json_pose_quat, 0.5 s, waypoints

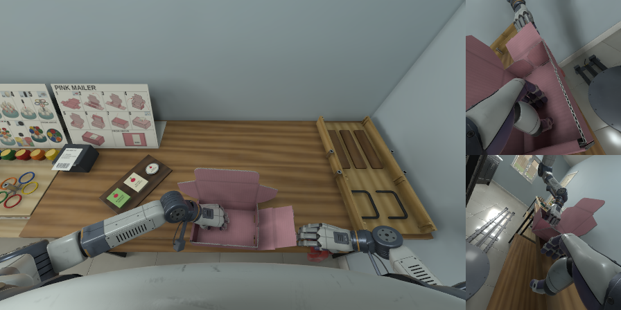R 246 -266 809, 8 42 -90, 16 89 43, 60, tips 15 9 124, 21 83 126, 4 85 125, -12 84 121, -27 87 109. L 310 68 798, 0 1 -100, -7 100 1, 31, tips 15 -24 124, 21 -71 126, 3 -69 126, -12 -69 121, -28 -71 110. Base. Head 0 54. Camera 120 0 1526, 58 0 -81, 0 -100 0
{"right": {"position": [0.246, -0.266, 0.809], "rotation": [0.021, 0.087, 0.971, 0.220], "gripper": 0.060, "thumb": [0.015, 0.009, 0.124], "index": [0.021, 0.083, 0.126], "middle": [0.004, 0.085, 0.125], "ring": [-0.012, 0.084, 0.121], "little": [-0.027, 0.087, 0.109]}, "left": {"position": [0.310, 0.068, 0.798], "rotation": [0.000, -0.035, 0.999, 0.004], "gripper": 0.031, "thumb": [0.015, -0.024, 0.124], "index": [0.021, -0.071, 0.126], "middle": [0.003, -0.069, 0.126], "ring": [-0.012, -0.069, 0.121], "little": [-0.028, -0.071, 0.110]}, "base": [0.000, 0.000, 0.000], "head": [-0.001, 0.951]}

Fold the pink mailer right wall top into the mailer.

{"right": {"position": [0.263, -0.275, 0.842], "rotation": [0.014, 0.055, 0.969, 0.241], "gripper": 0.061, "index": [0.021, 0.084, 0.126], "ring": [-0.012, 0.085, 0.121], "little": [-0.027, 0.088, 0.109]}, "left": {"position": [0.310, 0.071, 0.786], "rotation": [0.000, -0.036, 0.999, 0.018], "gripper": 0.036, "index": [0.021, -0.080, 0.127], "middle": [0.004, -0.071, 0.126], "ring": [-0.012, -0.068, 0.121]}, "head": [-0.004, 0.950]}
